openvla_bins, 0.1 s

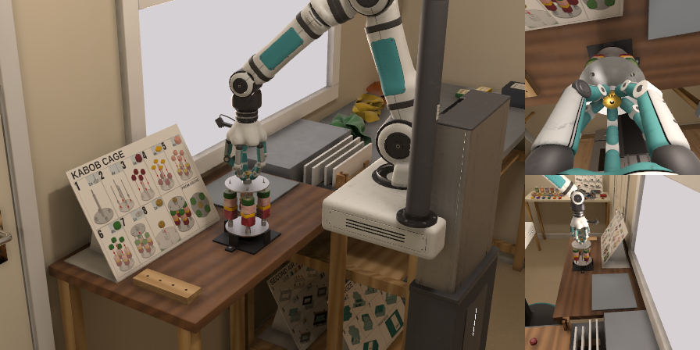R -41 -7 2135, 0 91 40, 99 4 -9, 22, tips 0 -20 147, 18 -6 146, 11 15 146, -11 15 147, -19 -7 147. Base. Camera 1918, 0 -91 -41

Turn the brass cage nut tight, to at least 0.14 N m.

128 128 128 128 130 129 11 128 128 128 128 128 128 128 128 128 128 128 128 128 128 128 128 128 128
